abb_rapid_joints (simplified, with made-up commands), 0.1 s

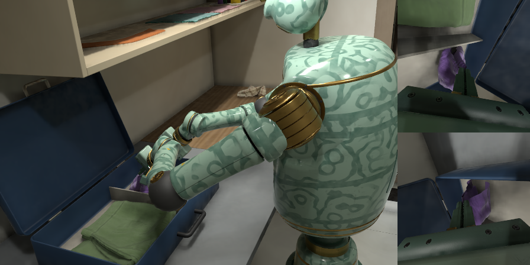R joints 50 22 -61 92 34 -78 -10, 609 -91 117, 72 10 -68, -69 -1 -73, 3. L joints 63 22 -80 88 36 -60 -1, 607 23 118, 70 -30 -64, 68 2 73, 2. Torso joints 348. Base. Camera -100 975 748, 41 -82 -39, -91 -42 -9
T_ROB_R: MoveAbsJ [50.3,22.5,-60.8,92.1,34.1,-78.2,-9.5], v10, fine, tool0;
T_ROB_R: g_MoveTo 3.0;
T_ROB_L: MoveAbsJ [62.9,22.2,-79.5,88.1,35.8,-60.2,-0.9], v10, fine, tool0;
T_ROB_L: g_MoveTo 1.9;
Set_torso [348.2];
Set_base [0.0,0.0,0.0];

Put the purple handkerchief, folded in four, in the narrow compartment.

T_ROB_R: MoveAbsJ [49.4,23.0,-60.7,93.6,39.5,-82.1,-8.8], v150, fine, tool0;
T_ROB_R: g_MoveTo 4.7;
T_ROB_L: MoveAbsJ [62.2,22.9,-79.8,90.0,41.0,-62.6,-0.7], v150, fine, tool0;
T_ROB_L: g_MoveTo 0.0;
Set_base [0.0,0.1,0.0];
